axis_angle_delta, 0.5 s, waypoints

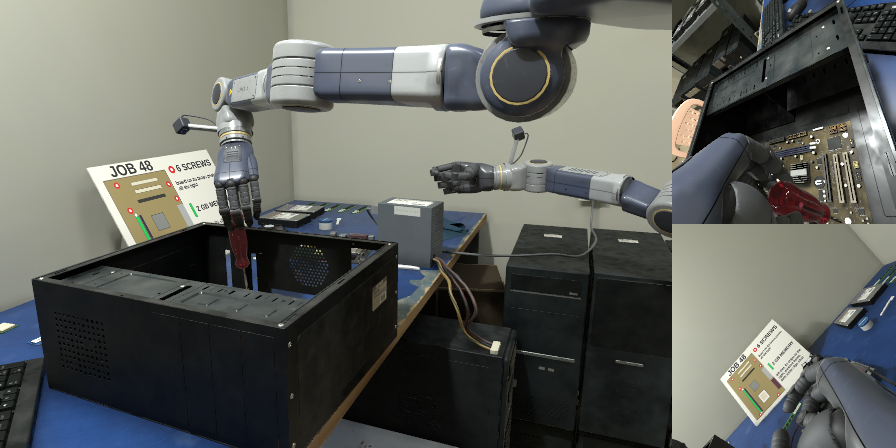R 596 -28 226, -12 99 -5, 99 12 1, 8, tips 18 31 106, 18 63 108, 7 44 74, -10 40 66, -21 39 60. L 527 468 191, 7 -12 -99, 92 -38 12, 23, tips 15 -29 124, 21 -68 125, 3 -65 125, -13 -62 121, -28 -65 109. Base. Camera -417 693 411, 88 -40 -24, -42 -91 -2

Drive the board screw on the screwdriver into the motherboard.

right position: 0.0 0.0 0.0; rotation: 0.36 -0.77 0.53 0.1; thumb: 0.0 -0.1 0.0; index: 0.0 0.0 0.0; middle: 0.0 0.0 0.0; ring: 0.0 0.0 0.0; little: 0.0 0.0 0.0
left position: 0.1 0.0 -0.3; rotation: 0.17 -0.56 -0.81 0.3; gripper: 0.7; thumb: 0.4 -3.7 -1.7; index: -0.1 2.6 -1.0; middle: 0.1 1.3 -0.6; ring: 0.0 0.0 0.0; little: 0.0 -0.1 0.0
base: 0.0 0.0 0.0
